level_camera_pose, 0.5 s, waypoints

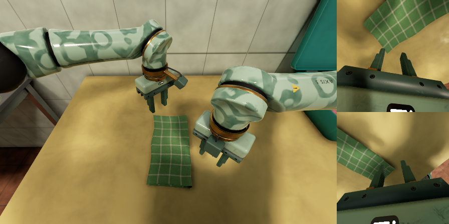R 112 363 175, 0 100 0, 77 0 -64, 40. L -35 359 354, 1 100 0, -76 1 -65, 40. Base. Head 0 48. Camera 1254, 0 74 67, 100 0 0
R528591294500600500577500436040 L491590338501600500424501435040 B500500500 E500500

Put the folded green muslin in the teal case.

R525593306497600499530500405040 L485593326504600500472501404043
